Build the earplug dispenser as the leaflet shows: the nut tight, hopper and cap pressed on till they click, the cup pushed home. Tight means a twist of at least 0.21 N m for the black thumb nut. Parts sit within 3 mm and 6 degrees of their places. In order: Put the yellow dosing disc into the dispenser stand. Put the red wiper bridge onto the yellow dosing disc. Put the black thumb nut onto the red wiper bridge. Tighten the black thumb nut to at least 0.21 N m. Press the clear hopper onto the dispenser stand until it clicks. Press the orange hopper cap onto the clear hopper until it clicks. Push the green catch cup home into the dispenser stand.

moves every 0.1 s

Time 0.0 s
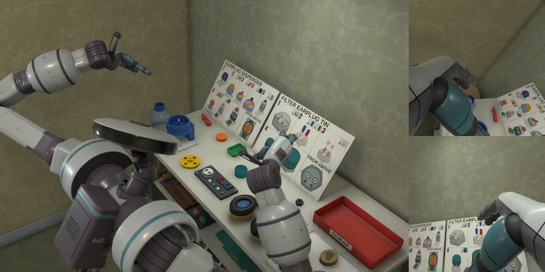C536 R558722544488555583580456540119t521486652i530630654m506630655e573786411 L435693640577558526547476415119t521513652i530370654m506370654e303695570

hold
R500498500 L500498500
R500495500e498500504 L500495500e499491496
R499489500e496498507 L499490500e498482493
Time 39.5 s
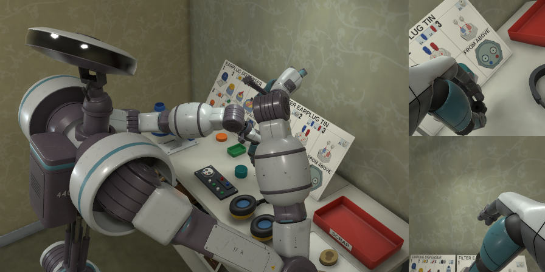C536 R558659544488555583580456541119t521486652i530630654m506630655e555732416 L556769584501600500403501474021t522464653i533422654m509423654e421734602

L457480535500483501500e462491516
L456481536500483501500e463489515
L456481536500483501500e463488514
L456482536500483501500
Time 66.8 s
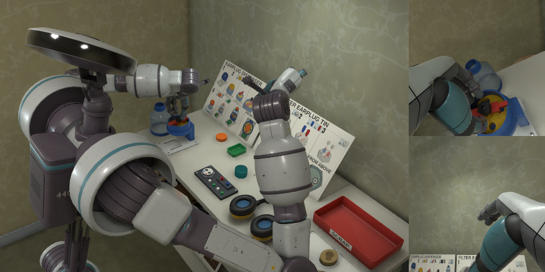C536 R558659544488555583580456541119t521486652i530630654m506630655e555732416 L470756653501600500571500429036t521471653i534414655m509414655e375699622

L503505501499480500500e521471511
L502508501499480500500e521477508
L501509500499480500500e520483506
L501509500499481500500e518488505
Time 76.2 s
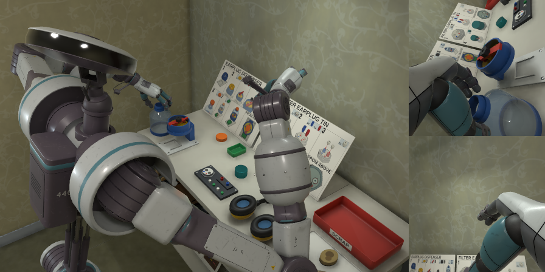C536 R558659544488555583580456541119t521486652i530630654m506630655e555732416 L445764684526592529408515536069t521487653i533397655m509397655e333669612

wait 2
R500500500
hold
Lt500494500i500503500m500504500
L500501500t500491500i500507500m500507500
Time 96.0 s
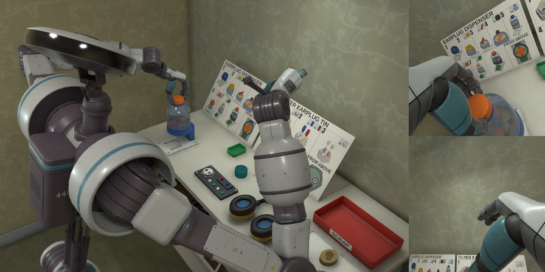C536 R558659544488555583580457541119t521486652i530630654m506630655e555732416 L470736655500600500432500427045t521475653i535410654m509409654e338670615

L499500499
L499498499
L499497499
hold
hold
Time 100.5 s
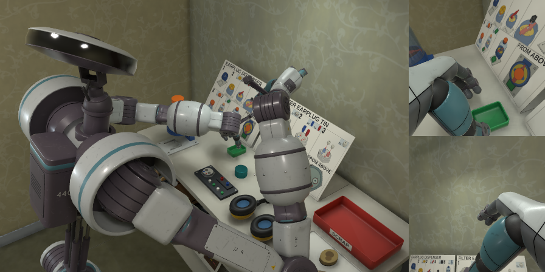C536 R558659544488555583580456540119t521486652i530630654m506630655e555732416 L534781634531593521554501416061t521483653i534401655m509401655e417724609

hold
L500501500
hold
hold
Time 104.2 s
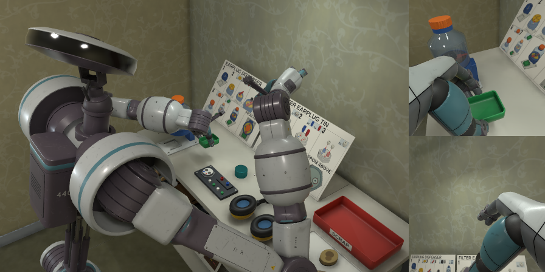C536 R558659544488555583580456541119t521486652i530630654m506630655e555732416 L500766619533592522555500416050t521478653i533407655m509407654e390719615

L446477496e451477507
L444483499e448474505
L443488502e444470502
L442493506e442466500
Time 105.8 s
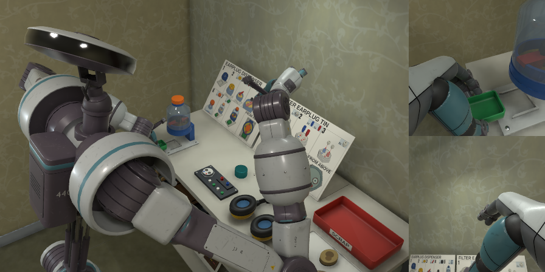C536 R558659544488555583580456541119t521486652i530630654m506630655e555732416 L442788636532592521555500416050t521478653i533407655m509407654e338689612

hold
hold
L502503502501500500500
L504507504
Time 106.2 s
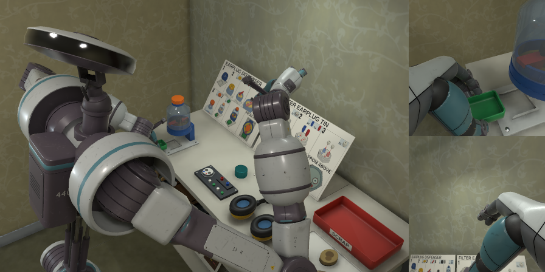C536 R558659544488555583580456541119t521486652i530630654m506630655e555732416 L442789637532592522555501416050t521478653i533407655m509407654e338689612

L505508505
L505506505
L507504505
L508502505
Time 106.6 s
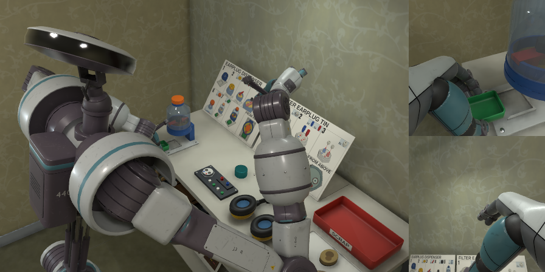C536 R558659544488555583580456541119t521486652i530630654m506630655e555732416 L444791639532592522555501416050t521478653i533407655m509407654e340692612

L511501507e509504504
L513500509e509505504
L517500511
L518500512
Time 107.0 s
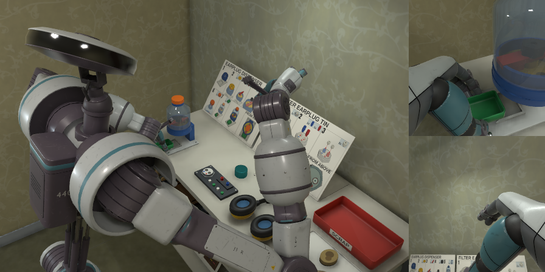C536 R558659544488555583580456541119t521486652i530630654m506630655e555732416 L450791642532592522555501416050t521478653i533407655m509407654e343695613

L517500512
L514501510
L512500507
L509500506
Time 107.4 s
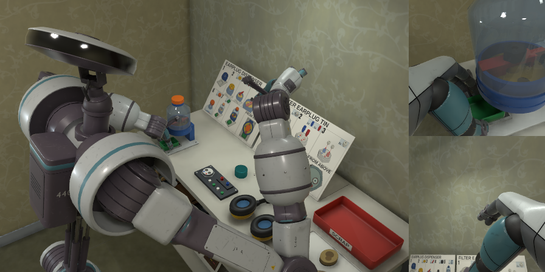C536 R558659544488555583580456541119t521486652i530630654m506630655e555732416 L455791646531592522555501417050t521478653i533408655m508408654e347699613

L507500504
L507500505
L506500505501501499500
L506501504
hold
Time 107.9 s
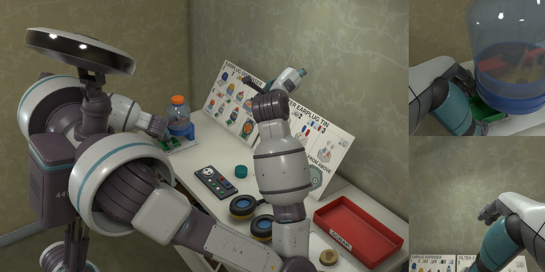C536 R558659544488555583580456541119t521486652i530630654m506630655e555732416 L456791646531593522556501417050t521478653i533408655m506408654e348700614

hold
L503500502t501491499i500504499m501504499
L500500500t500501500i500501500m500501500
Li500499500m500499500
hold
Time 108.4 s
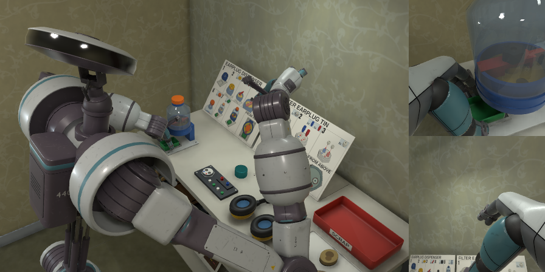C536 R558659544488555583580456541119t521486652i530630654m506630655e555732416 L456791646531592522555501417053t521481653i533407655m506408654e348700614

L501500500t500499500i500499500m500498500
Lt500501500i500499500m500498500
Lt500504500i500494500m500494500
Lt500507500i500491500m502492501
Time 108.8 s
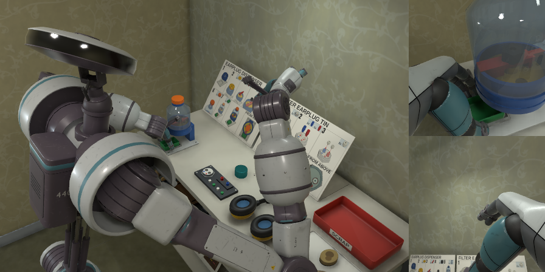C536 R558659544488555583580456541119t521486652i530630654m506630655e555732416 L456791646532592522555501416057t521482653i533405655m506405654e348700613

Lt500504500i500493500m502494501
Li500497500
Lm501500500
Lt501499500i500501500m501500500
L499499500
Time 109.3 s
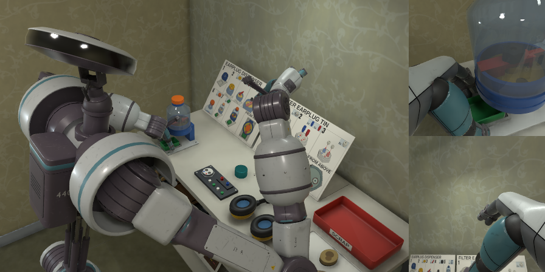C536 R558659544488555583580456541119t521486652i530630654m506630655e555732416 L456791646532592522555501416067t521486653i533398655m508399655e347699613

hold
hold
hold
L496493496
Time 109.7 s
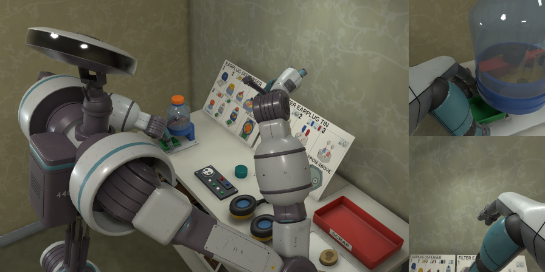C536 R558659544488555583580456541119t521486652i530630654m506630655e555732416 L455791646532592522555501416066t521485653i533399655m509399655e347699613

L494484491
L497474482
L505470472
L514469465e508501503
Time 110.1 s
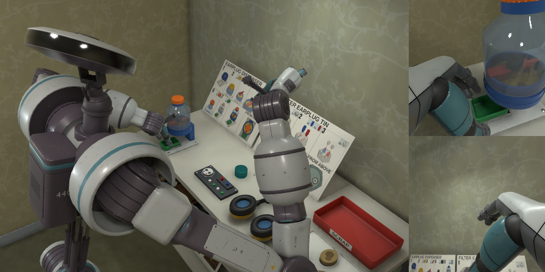C536 R558659544488555583580456541119t521486652i530630654m506630655e555732416 L455781638532592522555501416066t521485653i533399655m509399655e345696614

L521470463e515507505
L524471462
L523472461
L523471462
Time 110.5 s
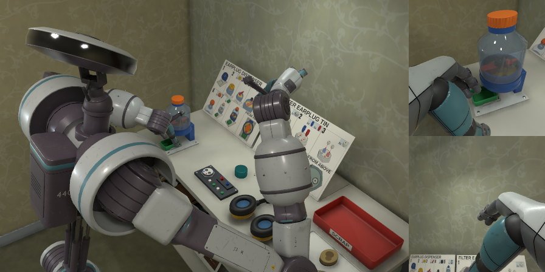C536 R558659544488555583580456541119t521486652i530630654m506630655e555732416 L464769622532592522555501416066t521485653i533399655m509399655e352700615

L522472464
L518478470e525514504
L513485478
L507492489
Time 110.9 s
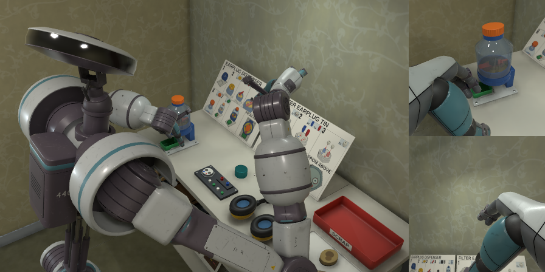C536 R558659544488555583580456541119t521486652i530630654m506630655e555732416 L470760611532592522555501416066t521485653i533399655m509399655e361706616

L503497496
hold
hold
hold
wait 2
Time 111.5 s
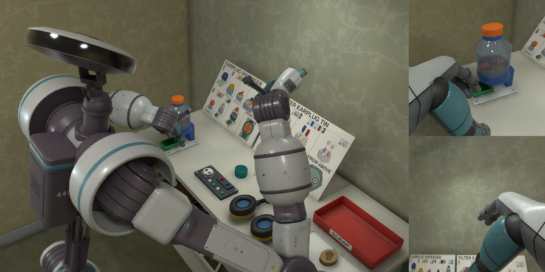C536 R558659544488555583580456541119t521486652i530630654m506630655e555732416 L470760611532592522555501416066t521485653i533399655m509399655e363707616

L501501501
hold
hold
hold
L494504504
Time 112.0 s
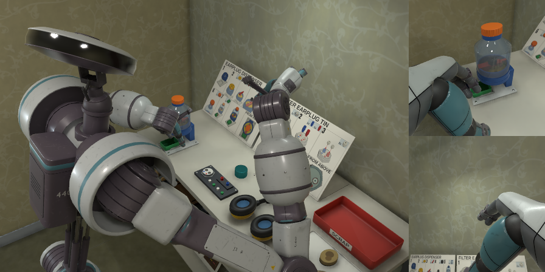C536 R558659544488555583580456541119t521486652i530630654m506630655e555732416 L471760611532592522555501416066t521485653i533399655m509399655e363707616

L488510509
L480518515
L475524519499499500500
L471529521
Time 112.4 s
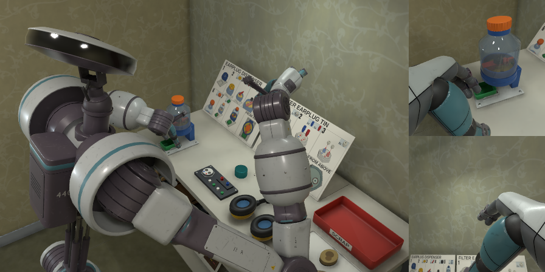C536 R558659544488555583580456541119t521486652i530630654m506630655e555732416 L464767616532592522555501417066t521485653i533399655m509399655e355703615

L470532522
L471534521499500500500
L474535520
L480535516e490493497
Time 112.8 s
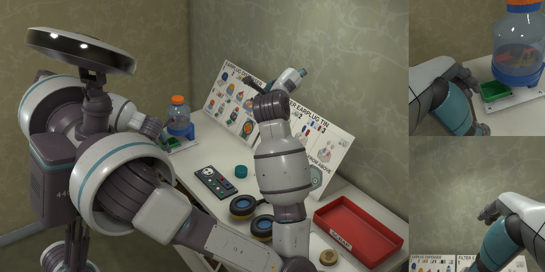C536 R558659544488555583580456541119t521486652i530630654m506630655e555732416 L452780625532593521555500417066t521485653i533399655m509399655e345697613

L488533512
L496525507
L501518503
L502509501
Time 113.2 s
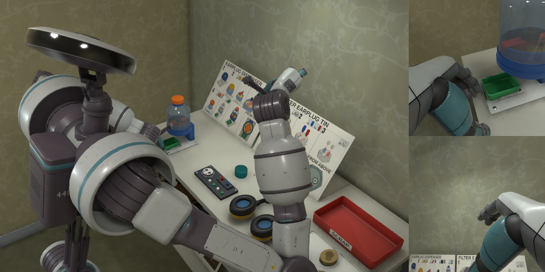C536 R558659544488555583580456541119t521486652i530630654m506630655e555732416 L450791629532593521555500417066t521485653i533399655m509399655e344698612

hold
hold
hold
hold
L501500501
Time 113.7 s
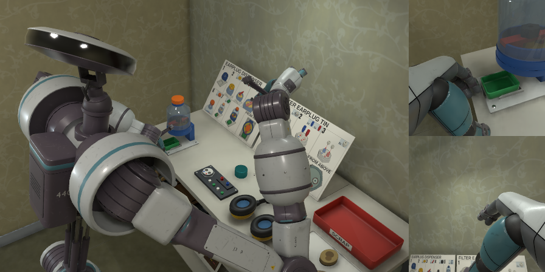C536 R558659544488555583580456541119t521486652i530630654m506630655e555732416 L450792629532593521555500417066t521485653i533399655m509399655e345699612

L503500502500499501500
L505500503
L505500503
L504500502
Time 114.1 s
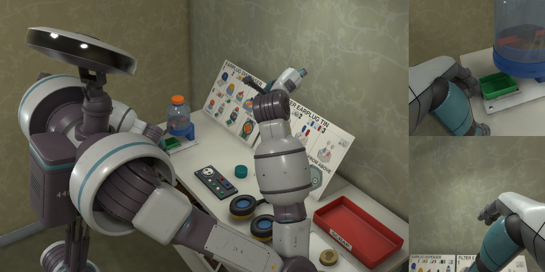C536 R558659544488555583580456541119t521486652i530630654m506630655e555732416 L451792630531593521556500417066t521485653i533399655m509399655e346700612

L503500502
L502500501
L502500501
L502500501
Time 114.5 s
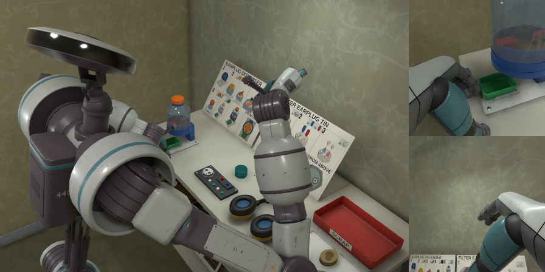C536 R558659544488555583580456541119t521486652i530630654m506630655e555732416 L452792630531593521556500417066t521485653i533399655m509399655e347701612

hold
L501500501i501500500
hold
L500500500
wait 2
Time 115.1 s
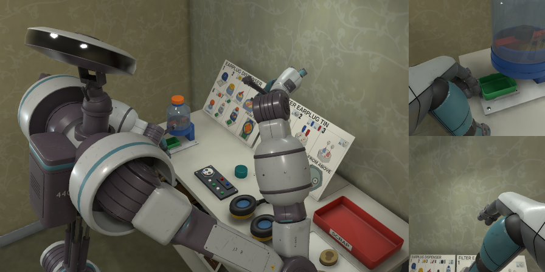C536 R558659544488555583580456541119t521486652i530630654m506630655e555732416 L452792630531593521556500417066t521485653i533399655m509399655e347701612

hold
Li501499499
hold
hold
L498496498
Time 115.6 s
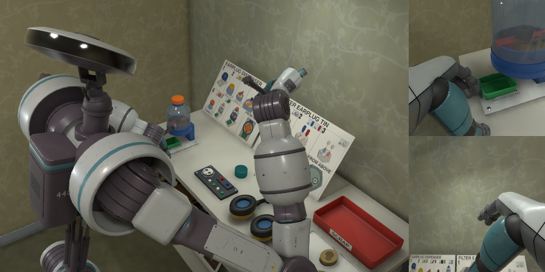C536 R558659544488555583580456541119t521486652i530630654m506630655e555732416 L452792630531593521556500417066t521485653i534398654m509399655e347701612

L494490495
L492479490500499500500i500500501
L493469485500496500500
L495461482500494500500
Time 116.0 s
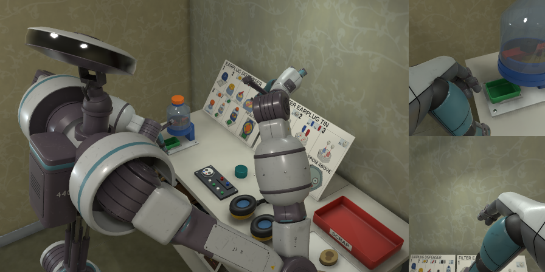C536 R558659544488555583580456541119t521486652i530630654m506630655e555732416 L449782626530593522559500419066t521485653i534398655m509399655e344697613

L498459480499493500500
L500459480499492500500
L500459482500492501500
L500466485500494501500e509498505
